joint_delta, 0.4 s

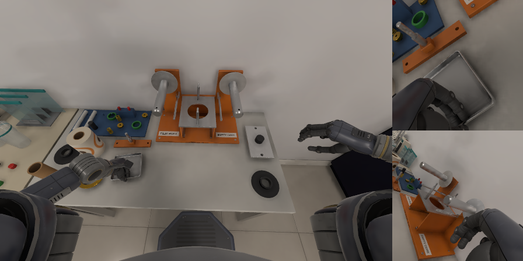R joints 98 39 -45 102 102 -102 -55, 348 -361 261, 31 35 -88, 59 66 47, 30, tips 14 25 124, 23 70 125, 6 69 126, -10 40 66, -22 39 60. L joints 96 69 -126 115 39 -56 48, 315 314 19, -30 -5 -95, -94 -14 31, 2, tips 15 -37 125, 23 -55 124, 7 -54 125, -10 -40 66, -21 -39 60. Torso joints 580. Base. Head 0 54. Camera 104 0 671, 58 0 -81, 0 -100 0

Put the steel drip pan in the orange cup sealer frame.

R500500500500500500500499t500500500i500500500m500501500r500500500l500500500 L500507507508509493500498t502481492i498507497m499510494r500500495l501499496 B500500500
